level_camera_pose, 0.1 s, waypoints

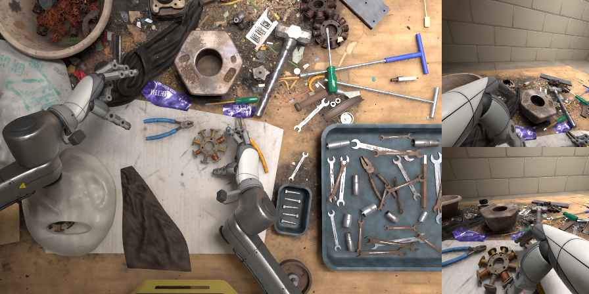R 11 1012 37, -54 81 24, 40 0 91, 104, tips 9 -10 133, 26 112 135, 7 113 135, -11 44 72. L -207 827 150, 63 78 -2, -4 0 -100, 104, tips 9 10 133, 26 -112 135, 6 -113 135, -11 -43 72. Camera 1058, 0 100 5, 100 0 0
R503753259446581524540500591104t500500500i500500500m500500500r500500500 L448707287563578498496500400104t500500500i500500500m500500500r500500500

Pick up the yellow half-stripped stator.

R498758261446581524541500591104 Lr500500501
